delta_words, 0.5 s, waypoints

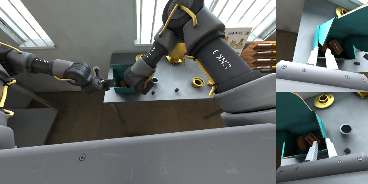R 23 492 408, -4 70 72, 100 2 4, 26. L -176 500 402, 20 70 69, 98 -18 -10, 24. Base. Camera 1429, 0 85 53, 100 0 0

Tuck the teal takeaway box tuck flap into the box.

R right 3 up 57 near 30 tipnear 10 cw 7 tipleft 12 open 3 L left 32 up 16 away 10 tipaway 6 cw 21 close 9 B500500500
